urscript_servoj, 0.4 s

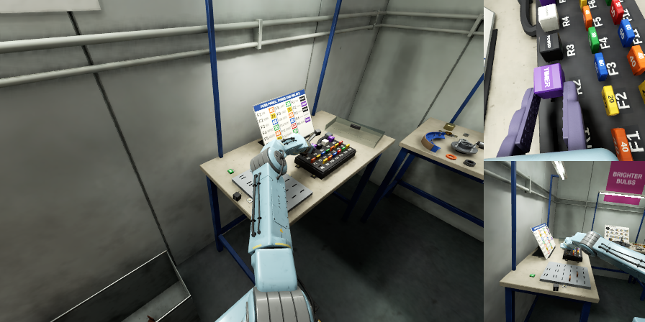R joints 37 79 -48 48 -13 20 -118, 483 -720 81, 0 -87 -49, -100 0 0, 26. Torso joints 575. Base. Head -38 38. Camera 8 131 712, 61 -49 -62, -62 -78 0
servoj([0.6417, 1.3832, -0.8315, 0.8458, -0.2290, 0.3458, -2.0639])
rq_move(161)
set_torso([0.575])
set_base([0.000, 0.000, 0.0000])
set_head([-0.6698, 0.6700])

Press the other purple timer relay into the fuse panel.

servoj([0.6460, 1.4210, -0.8449, 0.8202, -0.2275, 0.3426, -2.0345])
rq_move(255)
